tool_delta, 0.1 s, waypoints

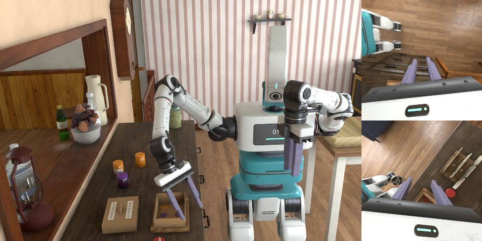R 1 719 1021, 37 92 -14, -84 27 -47, 66. L 331 540 965, 0 100 0, 25 0 -97, 32. Base. Camera 837, -2 35 94, 100 5 0

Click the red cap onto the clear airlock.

R472587509476480528500 L500499500500500500500 B501500500
